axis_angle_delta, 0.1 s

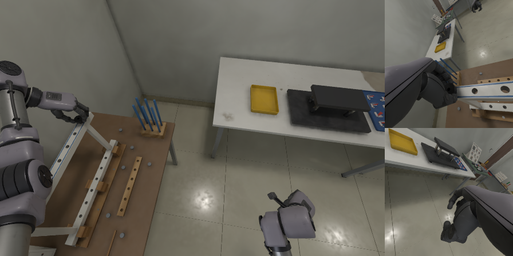R 262 -379 205, 0 0 -100, 42 -91 0, 17, tips 15 24 109, 23 69 110, 5 44 74, -11 40 66, -27 37 60. L 635 395 366, 1 -1 -100, -21 98 -1, 24, tips 16 -26 124, 22 -65 126, 5 -66 124, -12 -43 56, -28 -40 51. Base. Head -6 60. Camera 226 -7 923, 50 -6 -87, -11 -99 0

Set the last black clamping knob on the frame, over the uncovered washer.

right position: 0.0 0.0 0.0; gripper: 1.7; thumb: 0.0 0.0 0.0; index: 0.0 -0.1 0.0; middle: 0.0 0.0 0.0; ring: 0.0 0.0 0.0; little: 0.0 0.0 0.0
left position: 0.0 0.0 0.0; rotation: 0.46 0.02 0.89 0.2; gripper: 0.9; thumb: 0.1 -2.2 -0.7; index: -0.1 0.9 -0.3; middle: 0.0 1.1 -0.4; ring: 0.0 0.0 0.0; little: 0.0 0.1 0.0
